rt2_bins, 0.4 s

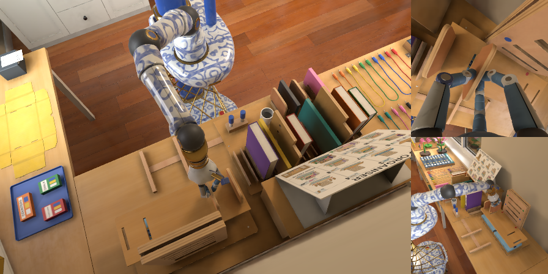R 696 -183 229, 37 -3 -93, 1 -100 3, 4, tips 0 -15 145, 6 4 142, -6 4 143. Base. Camera 929 -209 1129, -42 9 -90, 39 92 -9

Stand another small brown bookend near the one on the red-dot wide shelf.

0 126 130 122 128 128 130 242 128 128 128 128 128 128 128 128 128 128 128 128
